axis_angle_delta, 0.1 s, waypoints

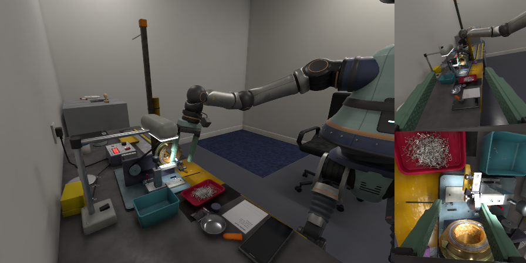R 520 -519 113, 28 -8 -96, 92 -26 29, 60. L 471 103 350, 2 -100 -7, -98 -1 -18, 80. Camera 906 -73 394, -69 -66 -30, -69 73 -1

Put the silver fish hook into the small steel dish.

right position: 0.0 0.0 -0.1; rotation: -0.35 -0.94 0.00 2.7; gripper: 6.0
left position: 0.0 0.0 0.0
